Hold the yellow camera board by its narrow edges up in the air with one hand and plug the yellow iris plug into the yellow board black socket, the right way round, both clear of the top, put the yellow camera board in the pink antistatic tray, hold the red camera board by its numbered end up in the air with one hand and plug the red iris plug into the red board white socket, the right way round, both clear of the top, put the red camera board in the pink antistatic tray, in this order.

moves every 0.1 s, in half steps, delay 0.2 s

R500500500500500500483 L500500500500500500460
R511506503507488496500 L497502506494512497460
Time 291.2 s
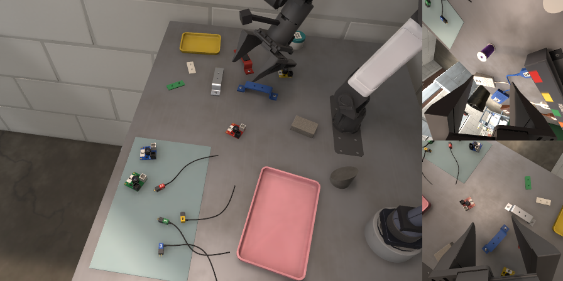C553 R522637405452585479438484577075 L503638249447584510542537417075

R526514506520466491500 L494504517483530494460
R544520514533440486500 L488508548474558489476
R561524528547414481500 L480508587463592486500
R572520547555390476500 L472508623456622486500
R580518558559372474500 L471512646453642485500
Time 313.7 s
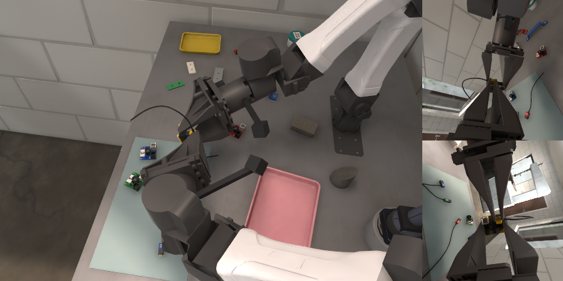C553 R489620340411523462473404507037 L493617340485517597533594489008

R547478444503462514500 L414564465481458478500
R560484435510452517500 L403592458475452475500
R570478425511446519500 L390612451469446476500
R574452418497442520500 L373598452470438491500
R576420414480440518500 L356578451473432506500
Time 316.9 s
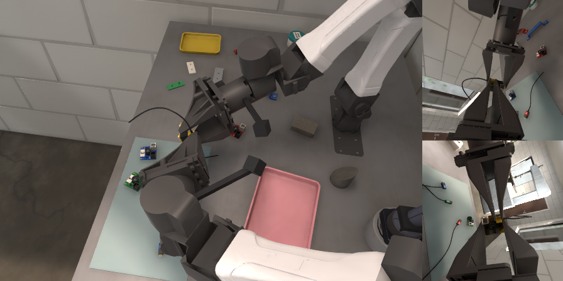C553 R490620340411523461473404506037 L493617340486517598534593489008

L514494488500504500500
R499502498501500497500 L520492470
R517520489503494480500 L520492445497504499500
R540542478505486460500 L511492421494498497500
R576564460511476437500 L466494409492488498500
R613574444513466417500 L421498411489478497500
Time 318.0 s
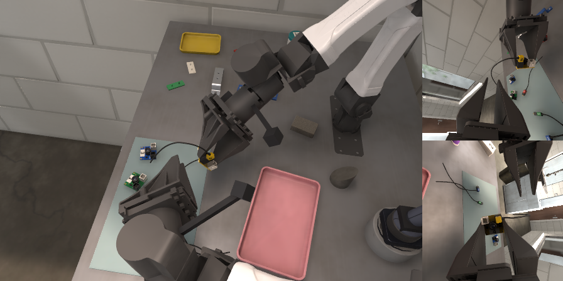C553 R504631329435558450438422491037 L483616324475521595536593489020

R683592414543462380500
R651586418539468401500
R613580428530474426500
R585578455525484445500
R565574485520492462500 L491506500
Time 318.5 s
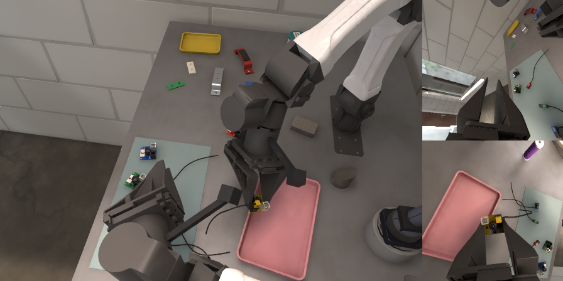C553 R529645312491590456412473461037 L480617323474522594536592489020

R547556502
hold
R520518503503500489500
hold
hold
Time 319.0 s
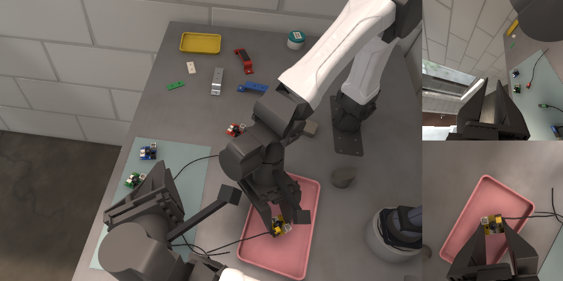C553 R537654309509593465411491455037 L480617323474522594537592489020

R512520498500496496500
R510530494498492497500
R513544495498490497500
R519558497500488496500
R521558500
R522550502502490495500
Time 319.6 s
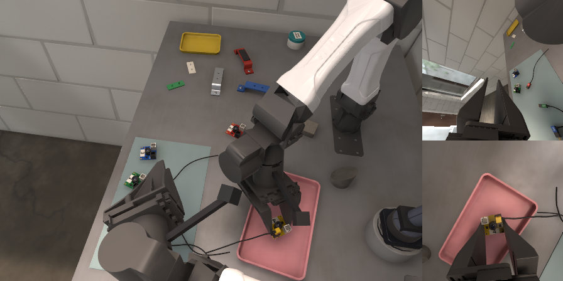C553 R538658309510593466412493454037 L480617323474522594536592489020

hold
R514522497
R512520498500496496500
hold
R511518499500498496514
R504510500499498498500
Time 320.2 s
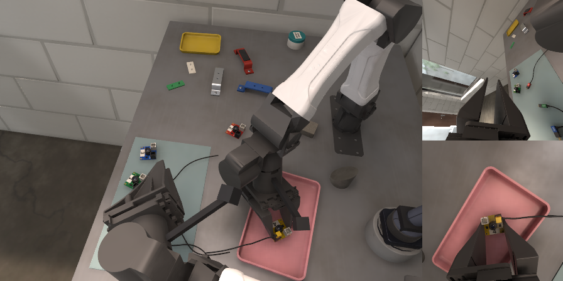C553 R539661310512593466413494451037 L480617323474522594536592489020

R498496501500500500500 L494510501497500502500
R502476508 L495530503483502514500
R506456515501496497500 L497552506466506533500
R506432531504490500500 L498570508444514556500
R502412549506482503500 L495580507425524576500
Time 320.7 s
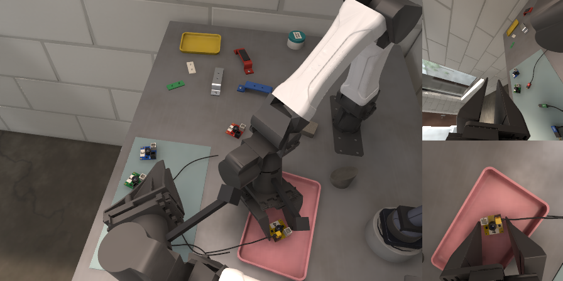C553 R539661310512593466413493452051 L481617323474523594535593487020

R484398575506472510500 L499586510409538592500
R472404610506462515507 L501592506399552602500
R461436648511452512500 L503596501391564604500
R456470680517446506500 L505598493384576605500
R456490701519440501500 L507596487380588601500
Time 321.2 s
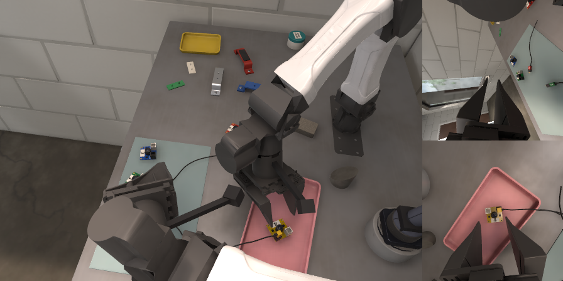C553 R536650317512594468417492445058 L479623326471541587493589456020

R456498710516436496500 L506588485381598598500
R457502711511432491500 L505580484380608594500
R459502710507430487500 L504574482382616588500
R459502706499432487500 L505570481383622581500
R457504695494438485500 L504566482385628573500
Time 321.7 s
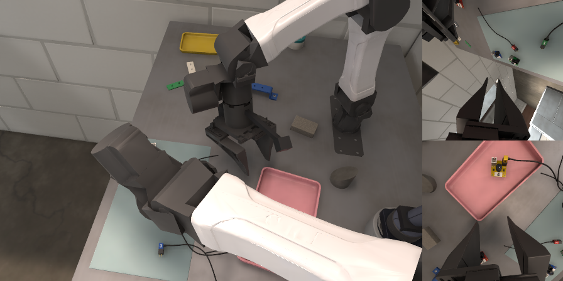C553 R525647348516596478431494428058 L479631331473568569431536438020

R463518672493448483500 L502562483386634566500
R470532640491460480500 L498556485387640560500
R488540594493470479500 L498552488390644554500
R501540555495478478500 L497550490391648547500
R510528526 L496548500397648541500
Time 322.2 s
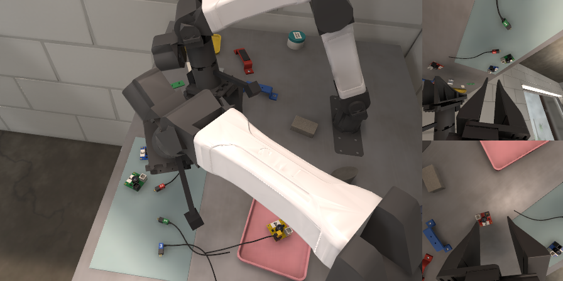C553 R515650377525595480449496414058 L479638335476587542403479490020

R510516510499488487500 L494548510405642534500
L493560520419622527500
L494570522435596520500
L496552514455568514500
L497528504472544511500
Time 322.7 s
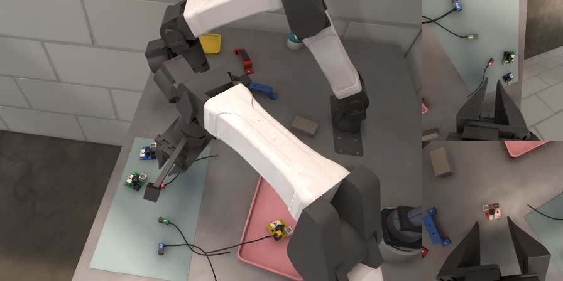C553 R515654381533592480455497411058 L478645338476596516429472565020

L496506497
hold
hold
L497484502
hold
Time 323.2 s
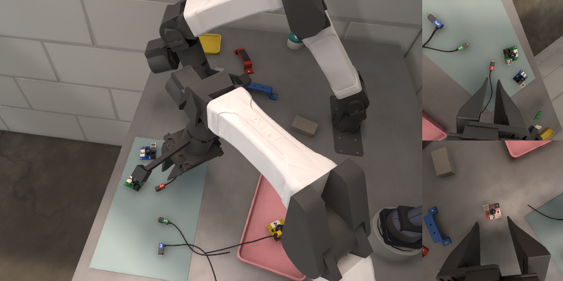C553 R515654381533592481455497411058 L479651339475597507446481582020

hold
R501518497497498499500 L491488512504506507500
R502534492495498498500 L484498516505508509500
R509548488494498497500 L478534510501508506500
R518562483493498495500 L476570502495508503500
R524562482491498491500 L477582492491508500500
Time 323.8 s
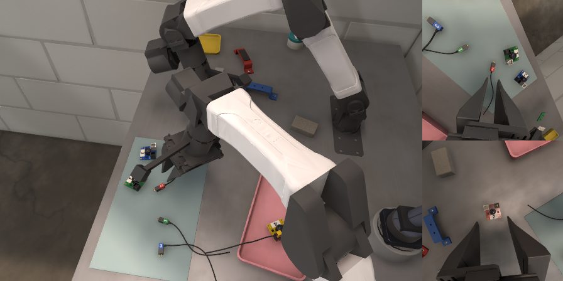C553 R515654381533592480455497411058 L478651339475596507448480583020

R522554481492498490500 L482580487490506499500
L483568486
R507528487
hold
hold
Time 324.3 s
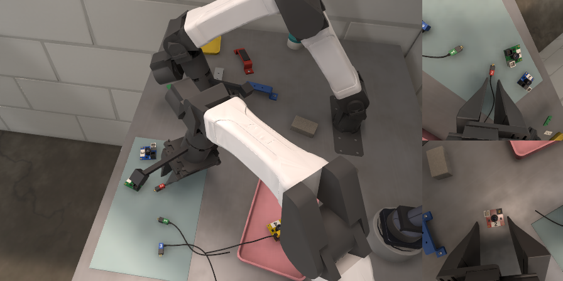C553 R519660380537591479455497411058 L477658339475597506450482585020

hold
L492526493
R504516491 L493528492
R504524491495502498500 L491536491494500501500
R505534488496504500500 L490544490495500503500
R505540488 L487548489
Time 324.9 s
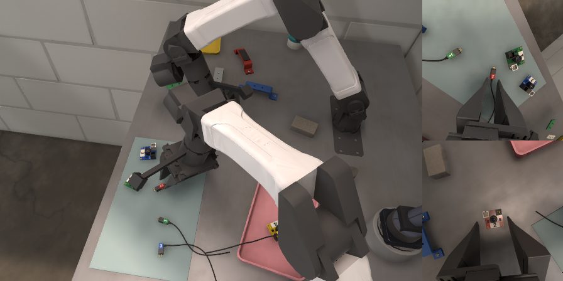C553 R519661380536591479455497411058 L476660339475597506451482585020

R503540489497504502491 L487548489493500504497
L486540492
hold
hold
R495522491498504501460 L485530494495500503483
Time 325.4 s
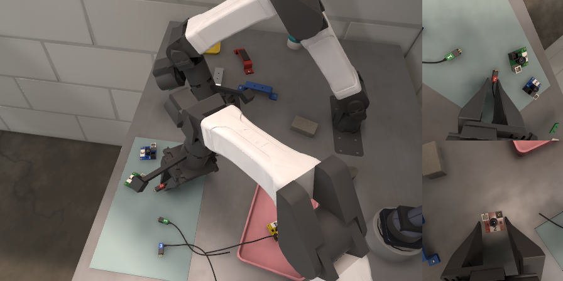C553 R520664379536591478454496411049 L476663338474597505451482585017

R495522491498504501460
R495522491497504502490
R495522491497504502490
R495522491497504502490 L489532492
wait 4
R497486495497500499500 L498490488496498500500
R494452494496500500500 L509450483499494498500
R477428488493502508500 L524418489509488491500
R450408473487506521500 L545384498523480480500
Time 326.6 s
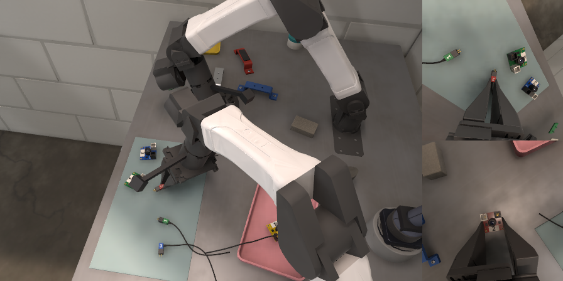C553 R520664379536590477454496411037 L475663339474596505451482585008

R418398443475506541500 L566338512547468469500
R391394407462504560500 L588298522570458457500
R378388371451498573500 L605270524584450449500
R372386343442492580500 L610264521590450443500
R365400323434486580500 L589292520586456448500
